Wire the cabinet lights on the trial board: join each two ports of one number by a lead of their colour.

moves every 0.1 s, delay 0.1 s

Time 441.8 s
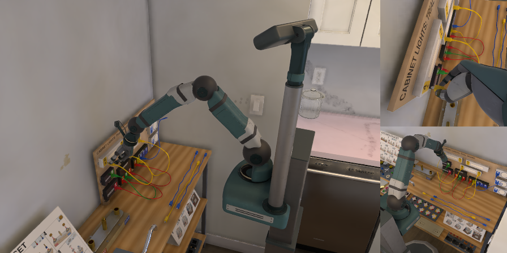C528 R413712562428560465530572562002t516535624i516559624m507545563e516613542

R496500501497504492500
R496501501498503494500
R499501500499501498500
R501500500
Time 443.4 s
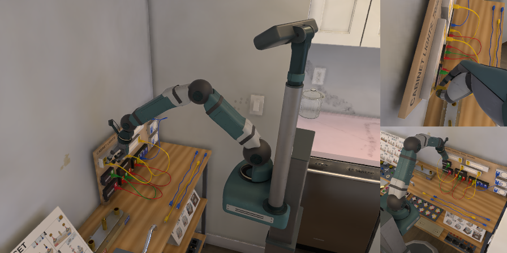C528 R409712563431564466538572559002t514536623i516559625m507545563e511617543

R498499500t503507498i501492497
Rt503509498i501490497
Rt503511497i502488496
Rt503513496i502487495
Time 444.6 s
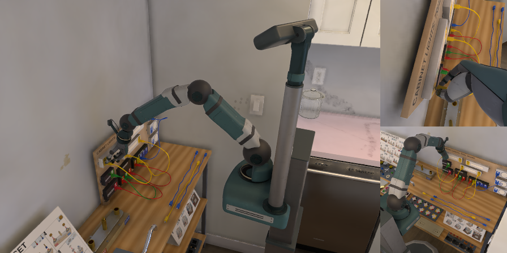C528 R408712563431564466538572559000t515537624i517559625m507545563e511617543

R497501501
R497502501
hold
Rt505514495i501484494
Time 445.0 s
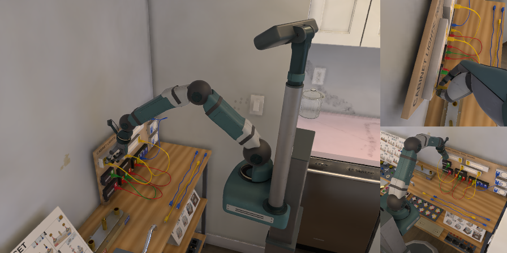C528 R408713564431564466538572559000t514537623i517559625m507545563e511618543

hold
hold
Rt507515494i503485494
hold
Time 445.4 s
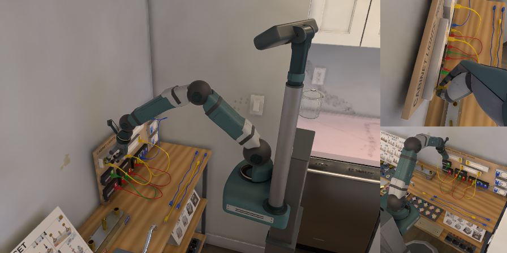C528 R407713564431564466538572559001t514536623i516558625m507545563e511618543

hold
hold
R497500501t506523491i503478490
R495500501t507525489i504476488
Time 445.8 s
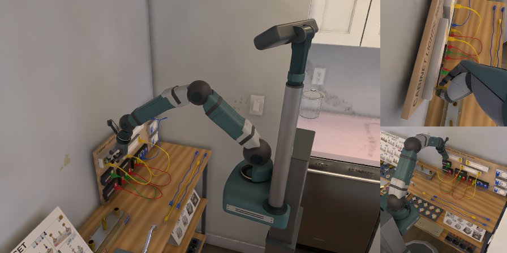C528 R408713564431564466538572559001t515536623i517558625m507545563e511618543

R494500501t507526489i504475488
R493500501
R492500501i505475488
R492500501
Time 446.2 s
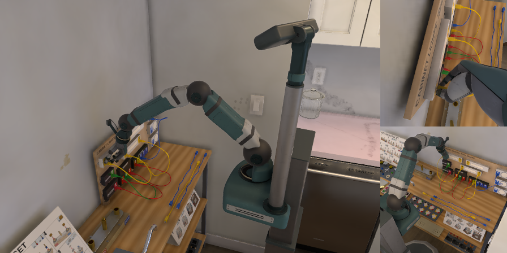C528 R406712564431564466538572559000t514537623i516558624m507545563e510619543

hold
hold
R497501500
R500502500
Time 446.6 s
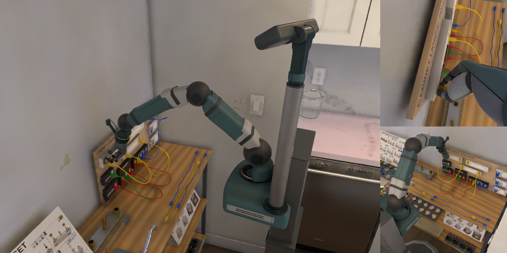C528 R406712564432564466538572559000t513538623i516559625m507545563e510619543

R501502500
R500502501
hold
hold
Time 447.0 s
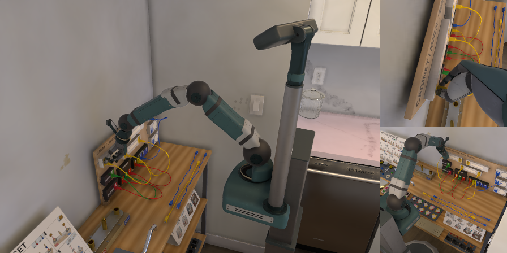C528 R406712564431564466537572559000t515537623i516558625m507545563e510618543

R499501500t504513495i502487495
Rt499500500i500499500
R500500500t500498500i500502500
R501499500t501496500i500504500
R507495502t501491500i500507500m500500502
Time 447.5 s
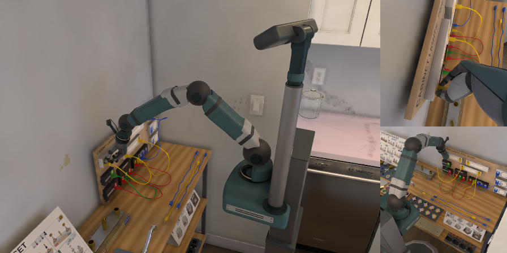C528 R406712564431564466538572559003t514535623i516561625m507545563e510618543

R514491506500501500500t501490500i499508500m500497504
R523491513501500500500t500494501i499504501m500500505
R531494521503497501500m500500506
R538499531506493501500m500500503
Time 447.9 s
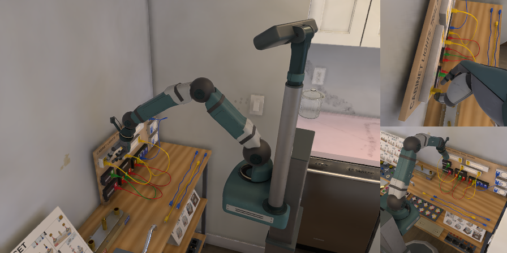C528 R414709568431564467537571560016t515525624i515568626m507544567e517612544

R540504538509489501500m500500502
R540509542511487501500m500500502
R539512543512486501500
R537513542513484500500m500500502
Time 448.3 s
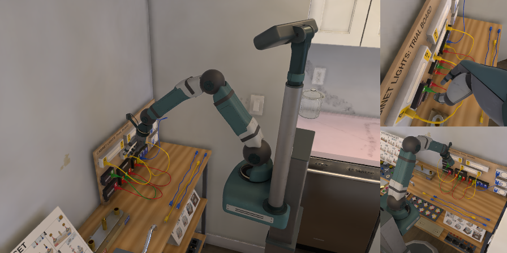C528 R431712583436568465525562574015t515526624i515568626m507544571e526607549

R536513542514483499500m500500502
R534514541515483498500m500500502
R533514540516483497500m499500502
R532514539516483496500
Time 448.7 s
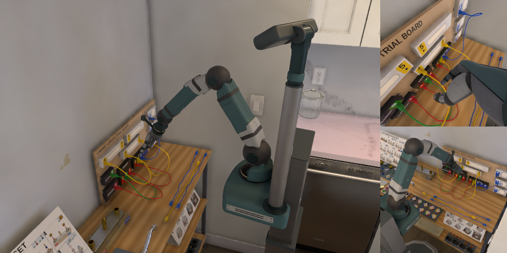C528 R447718600446577465505544590015t515526624i515568626m507543573e531606556

R531514537517483496500m500500501
R530514536517483495500
R530514535517483493500
R529513535517483492500
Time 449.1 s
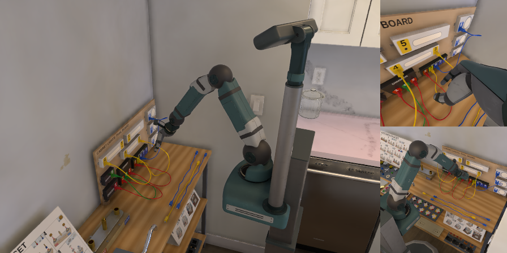C528 R459724613459587473486524596015t515526624i515568626m506543574e533608561

R529514534517483492500
R529514534518484491500
R529514534518484490500
R528515533517484489500
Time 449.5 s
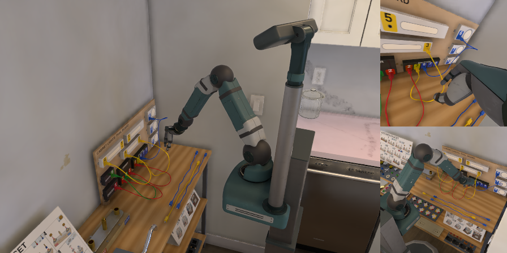C528 R474731630478597490461500592015t515526624i515568626m507543574e535611570

R528515533517485489500
R529515533517486488500
R530516533517486487500
R530516533516487486500
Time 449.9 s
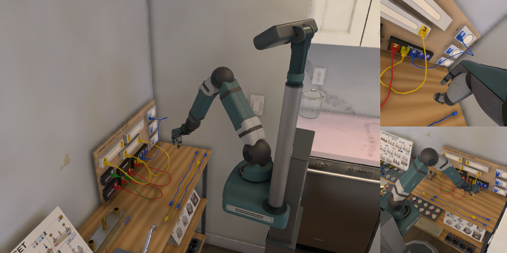C528 R487737644496599512440488579015t515526624i515568626m507543574e537616578

R530517534516487486500
R530519535516488486500
R530522535515489485500
R531524535514490485500
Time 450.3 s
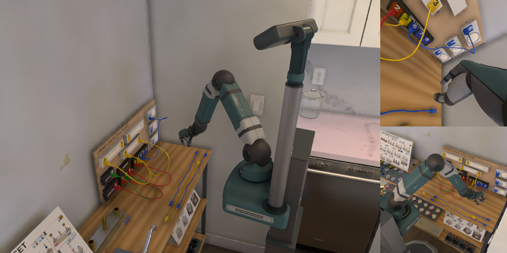C528 R500745659513593535424487564015t515526624i515568626m507543574e539624588

R530526534513491485500
R526527530511493487500
R521527525509494490500
R514524516506496493500
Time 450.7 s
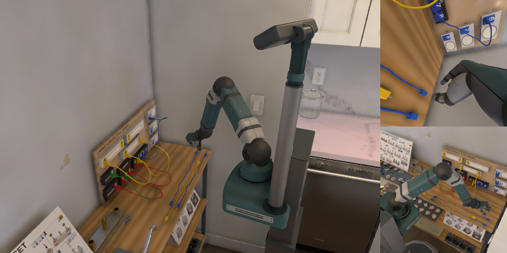C528 R513756673526581552415494552015t515526624i515568626m507543574e541636598

R508520509503498497500
R503511504
R501503501501500500500
hold
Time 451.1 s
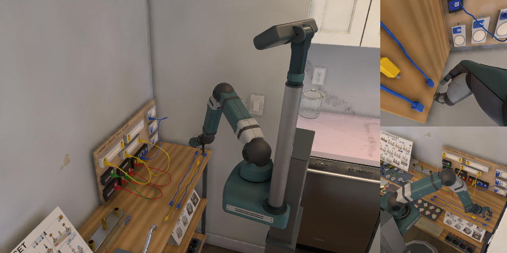C528 R516763677528578556413496550015t515526624i515568626m507543574e542641601

hold
hold
R496505496500499500500
R493511493
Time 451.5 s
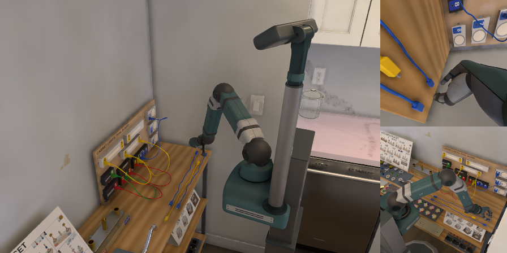C528 R516763677528578557413496549015t515526624i515568626m507543574e541642601

R493514494500499500500
R495513496500499500500
R498511497
R499508499
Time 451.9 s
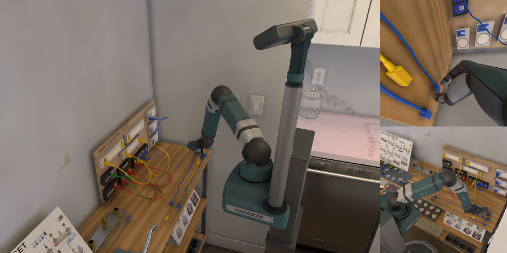C528 R513769675527578557412496548015t515526624i515568626m507543574e539646602

hold
R500502500
Rt502500500
Rt503500500
Rt503505500i501493499
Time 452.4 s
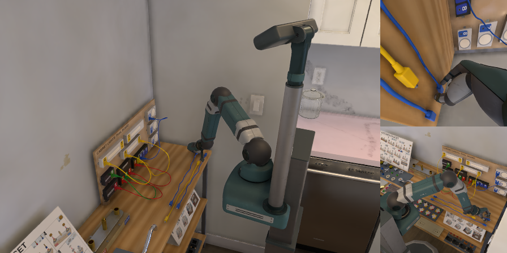C528 R513770675527578557412496548014t513526624i515568626m507543574e539647602

Rt502504500
Rt502504500i500494500
Rt502505500i500496500
Ri500496500
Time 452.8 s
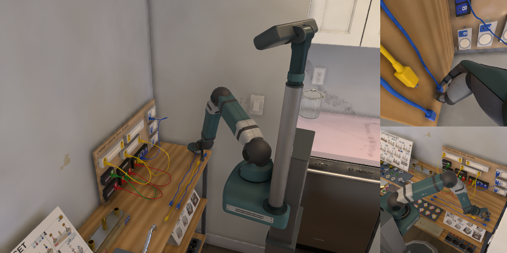C528 R513770675527578557412496548008t513529624i515561626m507543574e539647602

Rt502505500i501494500
Rt502505500
Rt502505500i501494500
Rt502504499i501494498
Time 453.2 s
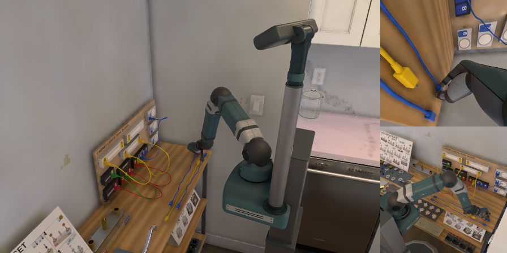C528 R513770675527577557412495548003t513532625i516558627m506543574e539647602

Rt502511496i502488495m500500498
Rt503517494i503482492m500500497
Rt503518494i503481492m500500497
Rm500500497
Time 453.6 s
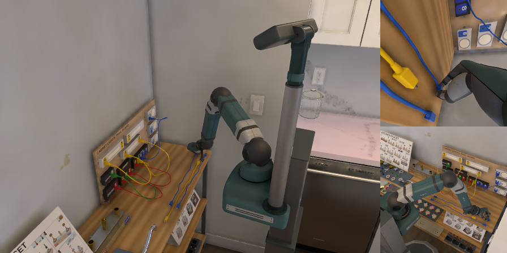C528 R513770675527577557412495548001t514534624i516556626m507544571e539647602

Rm500500497
R500500499i504481492m500500497
R500491499
R499481499499499499500m500500497
R494472498501495495500t503514495i498484493m500500497
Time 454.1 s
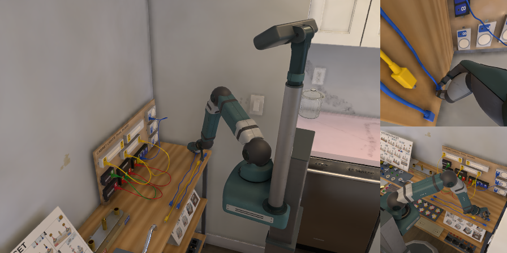C528 R513768675527578557412495548000t514534624i521555626m507544568e539645602

R488467495503489490500t504509498i495490496m500500497
R481467493504484485500t506507499i496492497m500500497
R476470491504481483500t506508498m500501498
R474474490505480482500i500492497
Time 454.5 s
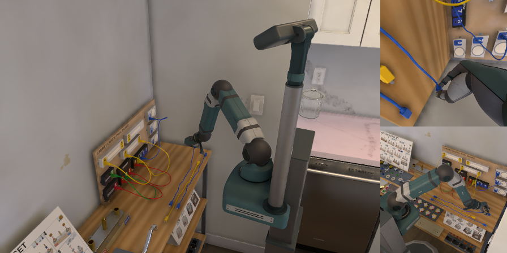C528 R507754673528570565405510531002t515533625i517556626m507544564e538632594

R474478490505479482500t502510497i501491497m500501499
R474481491506479483500t500510497
R474482492506479483500
R474482492506479483500t500511497i502488496
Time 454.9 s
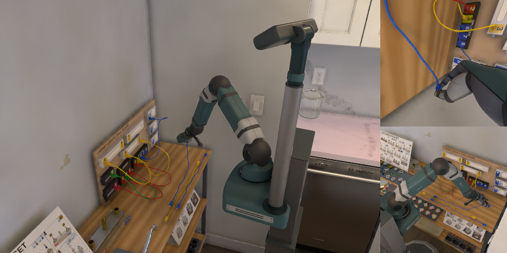C528 R497745670524559577405531506003t516533624i516556626m507545563e535628589

R474483492507478483500t501509497i502490496
R474483493507478484500t501511497i502488496
R474484494507478484500t501513496i502487495
R474485494507478484500t501515495i502485494
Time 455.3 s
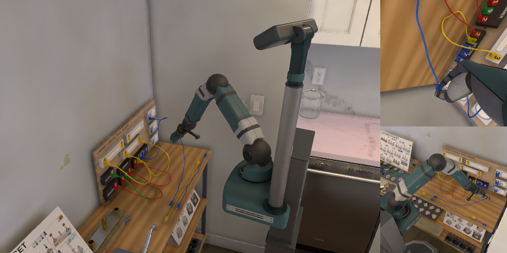C528 R485737667511547588419555481003t516533624i516556626m507545562e532624584

R473485495507478484500t501517494i503483493
R471485495508477485500t501519494i503482493
R470486496508477485500
R468487498508477486500
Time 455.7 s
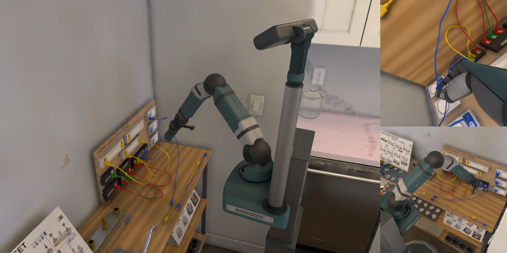C528 R471729665487536592448577463002t515534624i516556626m507545562e528623580

R465489502508478486500i504481492
R464497510507479487500
R466507518506482488500
R479518525504490493500
